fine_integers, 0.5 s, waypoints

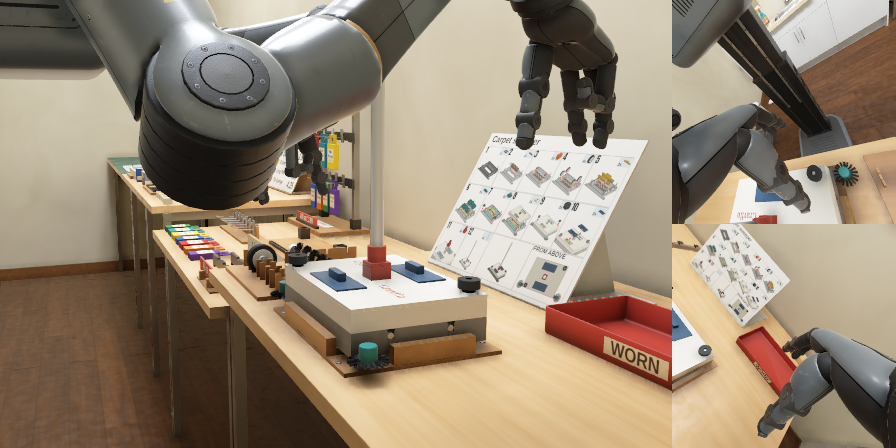R 547 -268 1105, 0 -1 -100, 95 31 0, 96, tips 17 -13 122, 29 106 123, 6 107 125, -13 40 67. L 384 124 1015, -1 0 -100, 94 34 0, 96, tips 17 13 122, 29 -106 123, 6 -107 125, -13 -40 67. Base. Camera 67 -848 1130, 36 92 -16, 93 -37 0
54716,-26763,110505,18482,25373,-85,9600,1682,-1295,12185,2906,10597,12349,560,10701,12461,-1308,4008,6705,38352,12395,101498,-18045,-25632,6,9600,1684,1292,12186,2906,-10601,12348,560,-10694,12458,-1309,-4012,6703,0,0,0

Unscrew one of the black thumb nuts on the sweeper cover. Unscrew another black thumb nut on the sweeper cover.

54864,-26391,110505,18493,25391,-117,9600,1682,-1268,12194,2906,10595,12350,560,10699,12461,-1300,4009,6694,38371,12615,101488,-18047,-25630,-12,9600,1687,1267,12195,2906,-10600,12348,560,-10693,12458,-1298,-4013,6693,318,-3,-218
